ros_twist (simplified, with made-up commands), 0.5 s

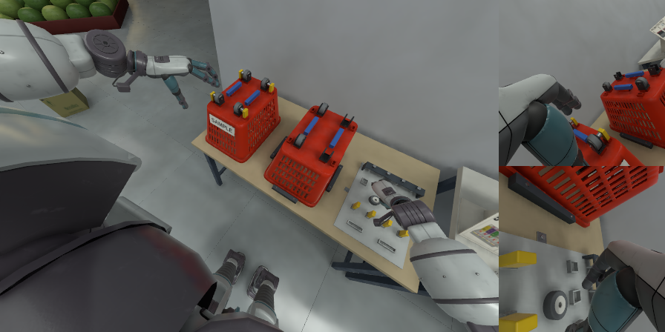R 619 -395 67, 34 -46 -82, 80 60 0, 41, tips 21 16 153, 21 100 154, 9 54 93. L 481 430 417, 31 -29 -91, -68 60 -42, 119, tips 21 14 152, 30 -130 154, 6 -130 154. Base. Camera 107 31 809, 43 23 -87, 47 -88 0

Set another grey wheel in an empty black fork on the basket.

right_twist: {linear: {x: 0.001, y: -0.001, z: -0.018}, angular: {x: 0.00, y: 0.00, z: 0.00}}
right_gripper: {position: 0.042}
right_thumb: {thumb_x: 0.000, thumb_y: 0.000, thumb_z: 0.000}
right_index: {index_x: 0.000, index_y: 0.000, index_z: 0.000}
right_middle: {middle_x: 0.000, middle_y: 0.000, middle_z: 0.000}
left_twist: {linear: {x: 0.000, y: 0.000, z: 0.000}, angular: {x: 0.00, y: 0.00, z: 0.00}}
left_gripper: {position: 0.119}
left_thumb: {thumb_x: 0.000, thumb_y: 0.000, thumb_z: 0.000}
left_index: {index_x: 0.000, index_y: 0.000, index_z: 0.000}
left_middle: {middle_x: 0.000, middle_y: 0.000, middle_z: 0.000}
cmd_vel: {linear: {x: 0.000, y: 0.000}, angular: {z: 0.000}}
